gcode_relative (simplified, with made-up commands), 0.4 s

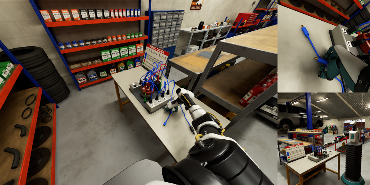R 372 -560 6, -6 -11 -99, 59 80 -12, 17, tips 17 25 106, 17 69 107, 6 43 74, -10 40 66, -21 39 60. Base. Head -30 42. Camera 65 -48 725, 64 -37 -67, -50 -87 0

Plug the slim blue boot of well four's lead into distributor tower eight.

G91 G1 X-0.3 Y0.3 Z-0.2 A0.0 B0.0 C0.0 S9.1
M100 (thumb) 0.0 5.3 -0.1
M100 (index) 0.0 -5.1 -0.1
